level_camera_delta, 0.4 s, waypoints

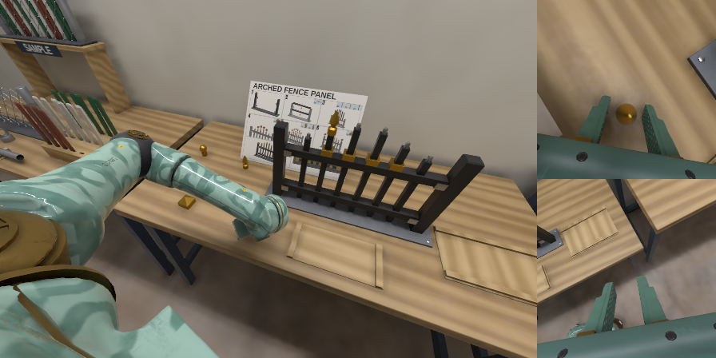R 548 157 -108, 29 86 41, 82 0 -58, 28. L -50 529 352, -21 87 45, 91 0 42, 42. Base. Head 35 44. Camera 551, 0 69 72, 100 0 0

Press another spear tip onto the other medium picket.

R500500500 L500499499500500500460 B500500500
